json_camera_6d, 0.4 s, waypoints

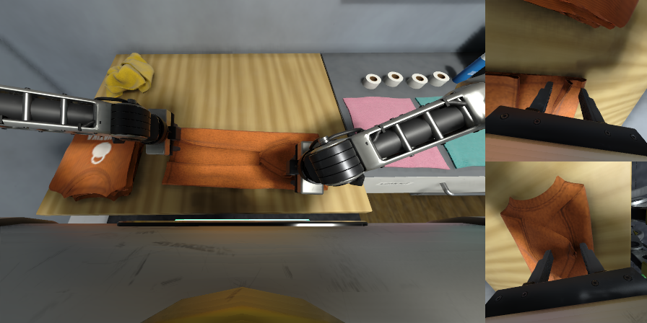R 147 26 473, 1 12 99, -5 99 -12, 52. L -206 -71 530, 2 1 100, 4 -100 1, 50. Base. Head 0 64. Camera 1329, 0 -44 -90
{"right": {"position": [0.147, 0.026, 0.473], "rotation": [0.999, 0.044, -0.018, -0.045, 0.992, -0.118], "gripper": 0.052}, "left": {"position": [-0.206, -0.071, 0.530], "rotation": [-0.999, -0.041, 0.017, 0.041, -0.999, 0.009], "gripper": 0.050}, "base": [0.000, 0.000, 0.000], "head": [-0.001, 1.118]}

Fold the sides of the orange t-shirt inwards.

{"right": {"position": [0.145, 0.041, 0.461], "rotation": [0.999, 0.042, -0.021, -0.047, 0.942, -0.332], "gripper": 0.062}, "left": {"position": [-0.206, -0.059, 0.521], "rotation": [-0.999, -0.040, 0.022, 0.044, -0.965, 0.258], "gripper": 0.060}, "base": [-0.001, 0.000, 0.000], "head": [-0.001, 1.118]}
